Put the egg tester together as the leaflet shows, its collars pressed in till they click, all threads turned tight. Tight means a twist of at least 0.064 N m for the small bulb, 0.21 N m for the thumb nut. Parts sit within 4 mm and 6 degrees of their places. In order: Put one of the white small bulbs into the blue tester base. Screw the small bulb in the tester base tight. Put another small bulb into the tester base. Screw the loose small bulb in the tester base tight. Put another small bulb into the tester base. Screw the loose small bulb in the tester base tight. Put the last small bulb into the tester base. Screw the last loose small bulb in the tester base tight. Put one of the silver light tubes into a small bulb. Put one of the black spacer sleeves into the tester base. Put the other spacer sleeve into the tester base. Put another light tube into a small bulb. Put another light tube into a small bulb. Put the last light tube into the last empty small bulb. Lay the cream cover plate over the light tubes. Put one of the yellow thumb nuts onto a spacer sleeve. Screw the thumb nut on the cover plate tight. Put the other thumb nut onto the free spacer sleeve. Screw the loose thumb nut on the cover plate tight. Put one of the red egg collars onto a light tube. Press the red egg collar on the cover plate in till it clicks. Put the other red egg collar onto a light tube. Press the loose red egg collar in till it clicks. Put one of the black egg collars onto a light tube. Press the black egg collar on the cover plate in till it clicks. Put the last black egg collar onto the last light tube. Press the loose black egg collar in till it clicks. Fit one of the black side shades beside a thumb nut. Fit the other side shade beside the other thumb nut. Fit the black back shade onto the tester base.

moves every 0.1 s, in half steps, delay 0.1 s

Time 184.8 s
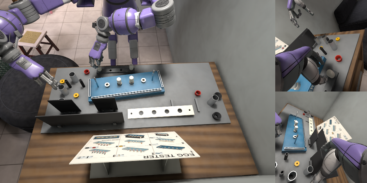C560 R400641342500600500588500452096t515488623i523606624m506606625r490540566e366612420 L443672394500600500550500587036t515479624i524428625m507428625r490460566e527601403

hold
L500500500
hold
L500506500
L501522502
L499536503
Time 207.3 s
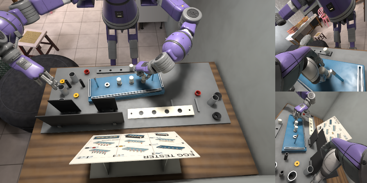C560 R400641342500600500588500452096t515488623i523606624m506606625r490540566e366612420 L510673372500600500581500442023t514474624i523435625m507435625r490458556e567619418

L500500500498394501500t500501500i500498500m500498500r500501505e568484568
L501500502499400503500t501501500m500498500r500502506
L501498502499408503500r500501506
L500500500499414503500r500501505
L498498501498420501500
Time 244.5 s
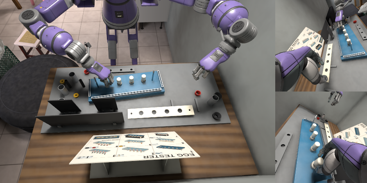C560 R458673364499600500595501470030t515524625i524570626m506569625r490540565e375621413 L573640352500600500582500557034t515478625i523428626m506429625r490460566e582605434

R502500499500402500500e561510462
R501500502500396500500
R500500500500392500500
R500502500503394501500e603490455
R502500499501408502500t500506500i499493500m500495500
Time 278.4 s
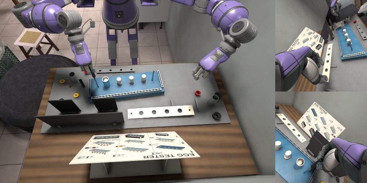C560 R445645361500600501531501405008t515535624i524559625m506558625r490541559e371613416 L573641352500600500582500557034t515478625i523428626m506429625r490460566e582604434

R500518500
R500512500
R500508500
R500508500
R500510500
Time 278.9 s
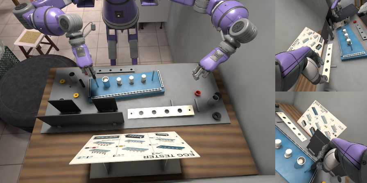C560 R445649361500600501531501405008t515536624i524559625m506558625r490541559e370615416 L573641352500600500582500557034t515478625i523428626m506429625r490460566e582604434

R500510500
hold
hold
hold
R499504503
R500510504
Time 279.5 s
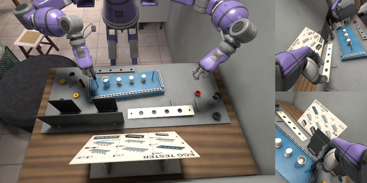C560 R445650361500600501531501405008t515536624i524559625m506558625r490541559e370615417 L573641352500600500582500557034t515478625i523428626m506429625r490460566e582604434

R500520504
R499528503
R500540500
R500550500
R500560500e496518506
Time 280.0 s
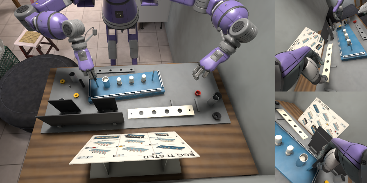C560 R445657362500600500531500405007t514536624i524559625m506558625r490541559e369618417 L573640352500600500582500557034t515478625i523428626m506429625r490460566e582604434

R497562499
R499552498
R502540499
R502530499
R500522500
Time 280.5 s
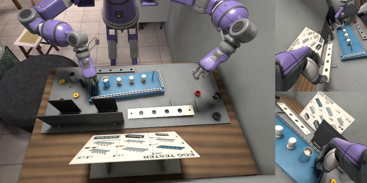C560 R445670362500600501531501405008t515535624i524558625m506557625r490541559e369623419 L573640352500600500582500557034t515478625i523428626m506429625r490460566e582605434

R500512500
hold
hold
R500502500
R499504498t501504499i500498500
Rt500502500i500499500m500499500
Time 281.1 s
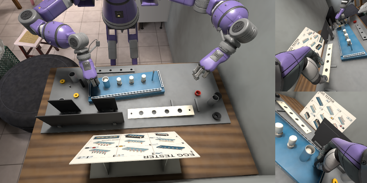C560 R445672362500600501531500405008t515535624i524558625m506557625r490541559e369625419 L573640352500600500582500557034t515478625i523428626m506429625r490460566e582604434

Rt500499500i500501500m500501500
Rt500499500i500502500m500502500
Rt500499500i500503500m500503500
Rt500498500i500503500m500503500
Rt500494500i500506500m500507500r500500501
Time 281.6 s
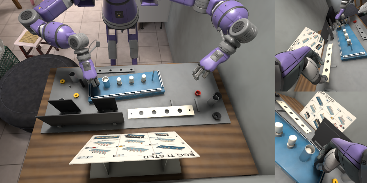C560 R445673362500600501531501405012t515533625i524560625m506559625r490541559e369625419 L573641352500600500582500557034t515478625i523428626m506429625r490460566e582605434

Ri500506500m500507500r500499504
Rr500499505
Rr500499504
Rr500500503
hold
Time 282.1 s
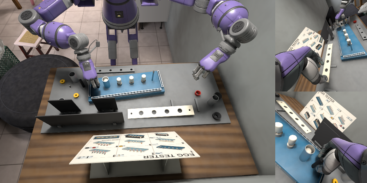C560 R445673362500600501531501405025t515527625i524567625m506567625r490540564e369625419 L573641352500600500582500557034t515478625i523428626m506429625r490460566e582605434

hold
R501474502
R500446500
R494424500
R484420504500498500500
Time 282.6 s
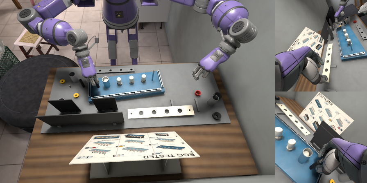C560 R445665362500600500531500405025t515527625i524567625m506567625r490540566e369623419 L573641352500600500582500557034t515478625i523428626m506429625r490460566e582604434

R461442510500488500500
R434474516500478500500e448476556
R413506520500472500500
R406524522500470500500
R425544517500476500500
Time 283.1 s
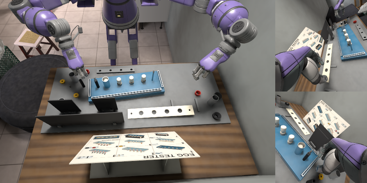C560 R432656365500600500544500410025t515527625i524567625m506567625r490540566e359616429 L573641352500600500582500557034t515478625i523428626m506429625r490460566e582605434

R452554509500484500500
R478558504
R494552502
R500532500
R500510500
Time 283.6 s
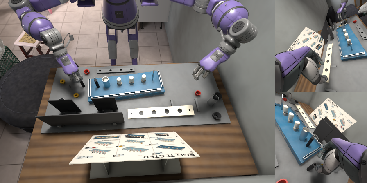C560 R421670368500600500555500417025t515527625i524567625m506567625r490540566e353619440 L573641352500600500582500557034t515478625i523428626m506429625r490460566e582605434

hold
hold
R501516502
R503534503
R503540501
R500536500
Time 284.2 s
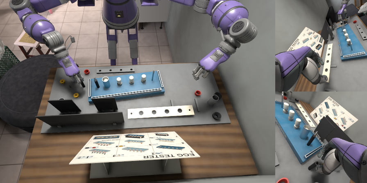C560 R421674368500600500555500417025t515527625i524567625m506567625r490540566e353620440 L573641352500600500582500557034t515478625i523428626m506429625r490460566e582605434

R500526500
R501518502
R500508500
hold
hold
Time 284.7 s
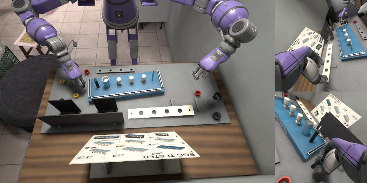C560 R421680368500600500555500417025t515527625i524567625m506567625r490540566e354623440 L573641352500600500582500557034t515478625i523428626m506429625r490460566e582605434

R500500500t500504500i500498500m500498500
Rt500506500i500495500m500495500
hold
Rt500505500i500495500m500495500
Rt500505500i500495500m500495500
Rt500505500i500495500m500495500
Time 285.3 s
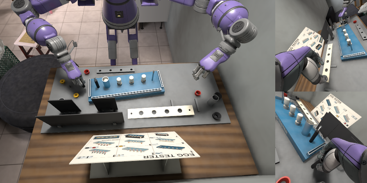C560 R421680368500600500555500417014t515533625i524562625m506562625r490540566e354623439 L573641352500600500582500557034t515478625i523428626m506429625r490460566e582605434

Rt500503500i500495500m500495500
Rt501503499i499499500m500499500
Rt501508498i499498499m500499499r500500498
Rt501508497r500500497
Rt501508498i499496499m500496499r500500497
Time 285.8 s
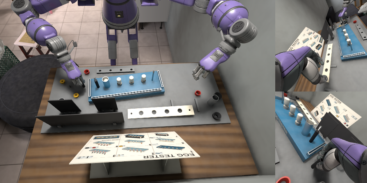C560 R421680368500600500555500417009t515535625i524559626m507559626r490540566e354623440 L573641352500600500582500557034t515478625i523428626m506429625r490460566e582605434

Rm500495498r500500497
hold
Ri499495498r500501497
hold
hold
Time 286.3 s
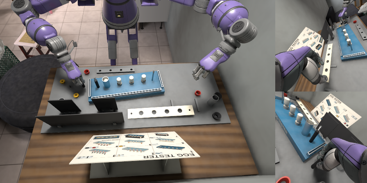C560 R421680368500600500555500417008t515536625i524558626m507558625r490541561e354623440 L573641352500600500582500557034t515478625i523428626m506429625r490460566e582605434

R500490500
R500480500
R500468500
R500462500
R500452500i500497499m499497499
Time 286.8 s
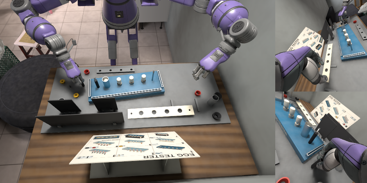C560 R421676368500600500555500417008t515535625i524558625m507558625r490541559e354621440 L573641352500600500582500557034t515478625i523428626m506429625r490460566e582605434

R500442500e497476499
R502428499
R506414500
R522418502
R544430503
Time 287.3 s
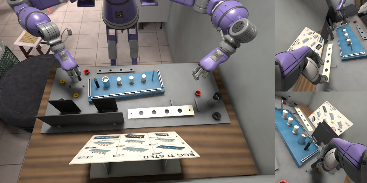C560 R421659368500600500555500417007t515536625i524559625m506558625r490541559e353616439 L573641352500600500582500557034t515478625i523428626m506429625r490460566e582605434

R570456504
R591476504
R605486506e554494427
R607488507e562490426
R609490506e569492427
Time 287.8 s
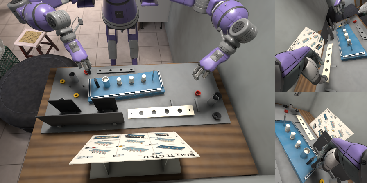C560 R440648369500600500555500417007t515536625i524559625m506558625r490541559e362614425 L573641352500600500582500557034t515478625i523428626m506429625r490460566e582605434

R609490506e577494431
R607490505e581494436
R607490507e585494441
R607488507e589490447
R607486507e598484455
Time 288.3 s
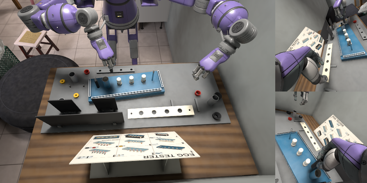C560 R467646370500600500555501417007t515536625i524559625m506558625r490541559e383612406 L573641352500600500582500557034t515478625i523428626m506429625r490460566e582605434

R607490507e595486462
R607490507
R605492508
R605488506499500498500
R600490505
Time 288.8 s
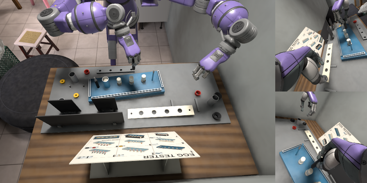C560 R499642372499600500555501417007t515536625i524559625m506558625r490541559e411608397 L573641352500600500582500557034t515478625i523428626m506429625r490460566e582605434

R592492506e592484500
R575496506e574486504
R559502504t500507498i499496499e555496505
R535518502e533510503
R513526500e511514500
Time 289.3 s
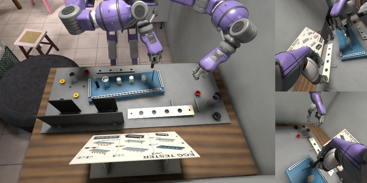C560 R521641374500600501555501417007t515536625i524559626m506558625r490541559e433606397 L573641352500600500582500557034t515478625i523428626m506429625r490460566e582605434

R502520499
hold
hold
hold
R500508500
R500516500
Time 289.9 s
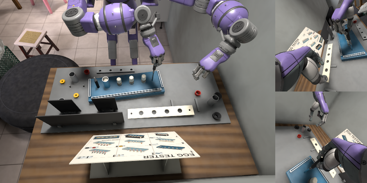C560 R523645374500600500555500417007t514536625i524558626m506558625r490541559e434608397 L573641352500600500582500557034t515478625i523428626m506429625r490460566e582605434

R500516500
R500510500
R500508500
R500508500
R500510500
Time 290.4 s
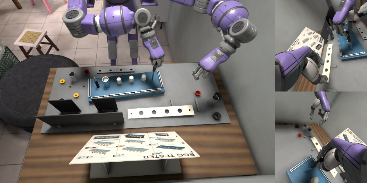C560 R523648374500600500555500417007t514536625i524558626m506558625r490541559e434610397 L573641352500600500582500557034t515478625i523428626m506429625r490460566e582605434

R500508500
hold
hold
hold
R498506501
R496514501
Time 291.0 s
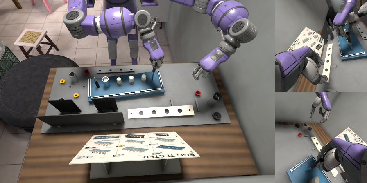C560 R523649374500600500555500417007t514536625i524558626m506558625r490541559e434610397 L573641352500600500582500557034t515478625i523428626m506429625r490460566e582605434

R496522501
R498528501
R500538500
R501550502
R500558500e498526501
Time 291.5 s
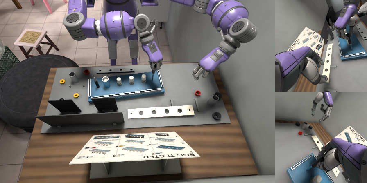C560 R522654374500600500555500417007t514536625i524558626m506558625r490541559e433614396 L573640352500600500582500557034t515478625i523428626m506429625r490460566e582605434

R500556500e496522501
R500548500
R500540500
R500532500
R500520500
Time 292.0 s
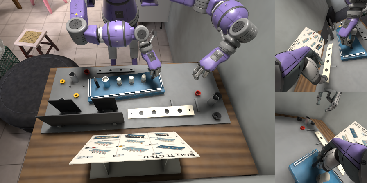C560 R523669374500600500555500417007t514536625i524558626m506558625r490541559e433621397 L573640352500600500582500557034t515478625i523428626m506429625r490460566e582605434

R500510500
R500504500
Rt501507498i498495499
hold
hold
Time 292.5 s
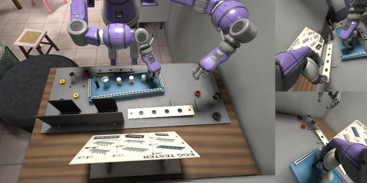C560 R523672374500600500555500417007t514536625i524558626m506558625r490541559e433623397 L573641352500600500582500557034t515478625i523428626m506429625r490460566e582605434

R500502500
R500504500t501505498i500496498m500498499
Rt500502500i500499500m500499500
Rt500499500i500501500m500501500
Rt500499500i499502500m500502500
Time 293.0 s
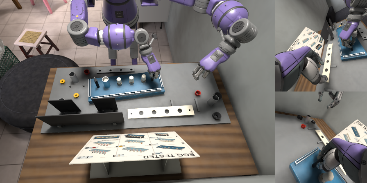C560 R523673374500600500555500417008t514535625i524558626m506558625r490541559e433623397 L573641352500600500582500557034t515478625i523428626m506429625r490460566e582605434

Rt500498500i499502500m500502500
Rt500498500i500503500m500503500
Rt500495500i500506500m500506500r500500501
Rt501492500i500507500m500508500r500499504
Rm500505500r500499505
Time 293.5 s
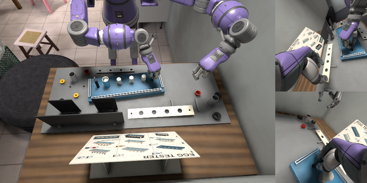C560 R523672374500600500555500417015t514532625i523563626m506562625r490541559e433623397 L573641352500600500582500557034t515478625i523428626m506429625r490460566e582605434

Rt501497500r500499504
Ri500500499r500500503
hold
hold
hold
R500474500
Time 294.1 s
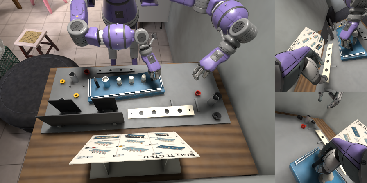C560 R523672374500600500555500417026t515526625i523567625m506567625r490540566e433623397 L573641352500600500582500557034t515478625i523428626m506429625r490460566e582605434

R498446501t500498499i500502500m500502500
R494424500t500492499i500507500m500508500
R485418501t500491500i500508500m500509500e490452495
R462434501500498500500e464458494
R434460501500496500500t500497500
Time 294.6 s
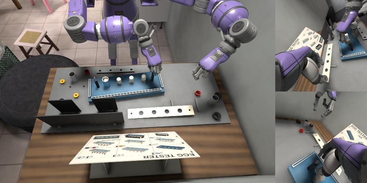C560 R522660374500600500555500417035t515522624i523572625m506572625r490540566e431615396 L573641352500600500582500557034t515478625i523428626m506429625r490460566e582605434

R408488500501494502500
R391502500501492502500
R386514504502492499500e385510517
R386514504502492499500
R386514502501492502500
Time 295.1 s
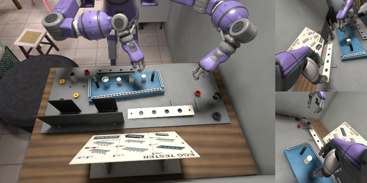C560 R500654375500600500559500419044t515517624i523576625m506577625r490540566e406614398 L573641352500600500582500557034t515478625i523428626m506429625r490460566e582605434

R384514503501492502500
R388514503503492501500e392504555
R386514502503492501500e396500564
R388514503500494500500e403500572
R388512503500494500500
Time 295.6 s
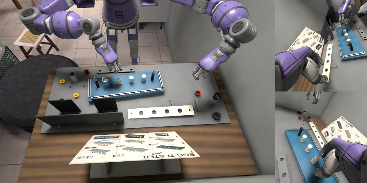C560 R469657376500600500565500424044t515517624i523576625m506577625r490540566e376616411 L573641352500600500582500557034t515478625i523428626m506429625r490460566e582605434

R386514504501492502500
R387512501501492502500
R387512501502492499500
R387512501502492499500
R388514503500494500500
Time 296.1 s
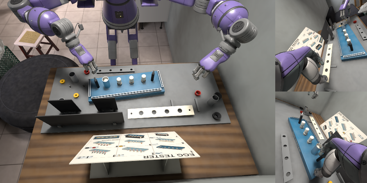C560 R436661377500600500571500429044t515517624i523576625m506577625r490540566e356616434 L573640352500600500582500557034t515478625i523428626m506429625r490460566e582605434

R394512503501494502500
R404514502501494502500
R422516502500494500500
R453528500
R480536499
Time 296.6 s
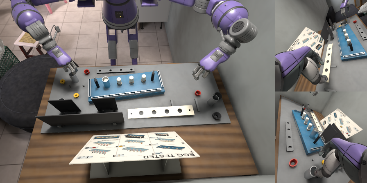C560 R409665377500600500575500433044t515517624i523576625m506577625r490540566e348614453 L573641352500600500582500557034t515478625i523428626m506429625r490460566e582605434

R496528500
R500510500
hold
hold
hold
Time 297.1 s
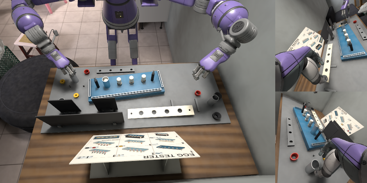C560 R407670377500600500575500434044t515517624i523576625m506577625r490540566e347615454 L573641352500600500582500557034t515478625i523428626m506429625r490460566e582605434

R501518502
R501534502
R501540502
R501536502e504502492
R500528500e502496493
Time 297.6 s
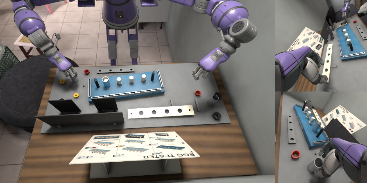C560 R407677378500600500575500434044t515517624i523576625m506577625r490540566e348616453 L573641352500600500582500557034t515478625i523428626m506429625r490460566e582605434

R500518500e502500495
R500510500
hold
R500500500
Rt500503500i500498500m500497500
Rt500506500i500496500m500495500
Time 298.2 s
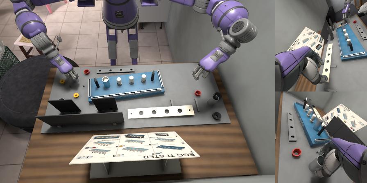C560 R407680378500600500575500434044t515517624i523576625m506577625r490540566e348616453 L573641352500600500582500557034t515478625i523428626m506429625r490460566e582605434

Ri500496500m500495500
Rt500504500i500496500m500495500
Rt500504500i500496500m500495500
Ri500496500m500495500
Rt500499500i500496500m501495500
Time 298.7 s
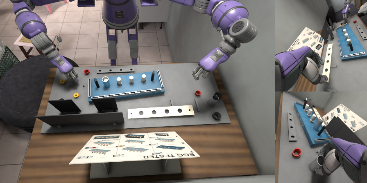C560 R407680378500600500575500434031t515524624i523570625m506569626r490540566e348616453 L573641352500600500582500557034t515478625i523428626m506429625r490460566e582605434

Rt500503499i500499500m500499499
Rt501507499m500498499r500500498
Rm500499499r500500497
Ri500498499m500497499r500500497
Ri500497499r500500497
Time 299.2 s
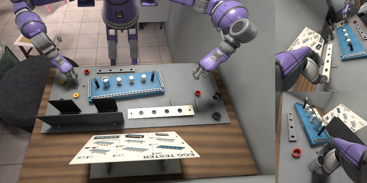C560 R407680378500600500575500434029t515525624i524570626m506568625r490540563e348616453 L573641352500600500582500557034t515478625i523428626m506429625r490460566e582605434

Rt500505499r500500497
R500496500
R500476500
R502450499r500501499
R506426500
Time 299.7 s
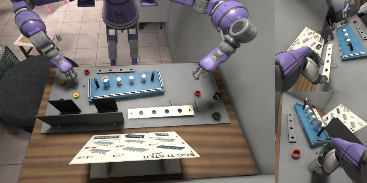C560 R407677378500600500575500434029t515524624i524569625m506568625r490540560e348616453 L573641352500600500582500557034t515478625i523428626m506429625r490460566e582605434

R515416499
R537424497
R564444493
R586460489
R601468490
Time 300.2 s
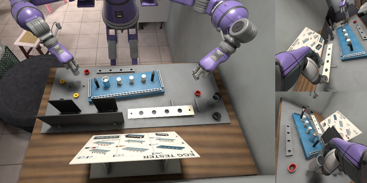C560 R415660377500600500575500434029t515524624i524569625m506568625r490541559e349613449 L573640352500600500582500557034t515478625i523428626m506429625r490460566e582605434

R607474490e541496416
R611474488
R609474489
R605476491
R605476489
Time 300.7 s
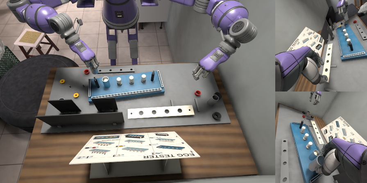C560 R443652374500600500575500434029t515524624i524569625m506568625r490541559e360613427 L573641352500600500582500557034t515478625i523428626m506429625r490460566e582605434

R607476490e575484427
R607474490e585480430
R605474491e588482437
R605476491e593480446
R603476489498498501500
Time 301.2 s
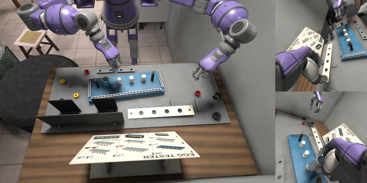C560 R472646371500600501575501434029t515524624i524569625m506568625r490541559e382610407 L573641352500600500582500557034t515478625i523428626m506429625r490460566e582605434

R589492492
R573512494
R541532495
R516550498
R502550499
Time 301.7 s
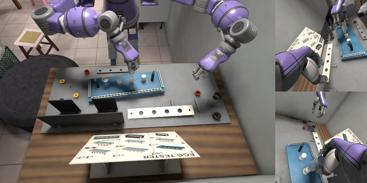C560 R493647369499600500575501434029t515525624i524569625m506568625r490541559e401608399 L573641352500600500582500557034t515478625i523428626m506429625r490460566e582604434

R500542500
R500522500
R500508500
hold
hold
R496504500e494496500
